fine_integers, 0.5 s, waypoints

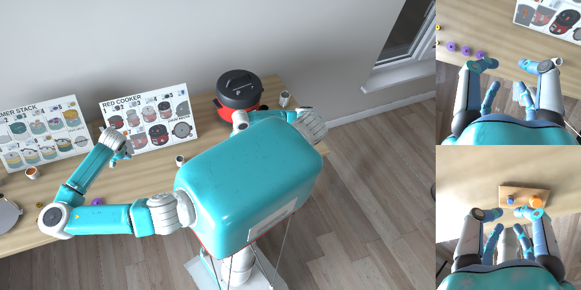R 318 -209 105, 2 1 -100, -97 -22 -2, 29, tips 0 -21 123, 21 0 123, 0 22 123, -21 0 123. L 443 298 320, 42 1 -91, 66 -70 29, 48, tips 0 31 123, 30 0 123, 0 -31 123, -31 0 123. Base. Camera -376 372 1356, 49 -33 -80, -57 -82 -1
31825,-20860,10495,-24409,19418,-153,2944,0,-2125,12323,2132,0,12299,0,2159,12298,-2103,0,12290,44334,29831,32041,26927,11428,5933,4796,0,3079,12306,3032,0,12298,0,-3057,12329,-3083,0,12290,0,0,0

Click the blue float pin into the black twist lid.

32333,-21398,8982,-24404,19399,-148,2986,0,-2148,12332,2166,0,12311,0,2192,12309,-2137,0,12302,44310,29825,32051,26970,11435,5971,4808,0,3085,12305,3041,0,12293,0,-3031,12288,-3172,0,12349,8,-1,1
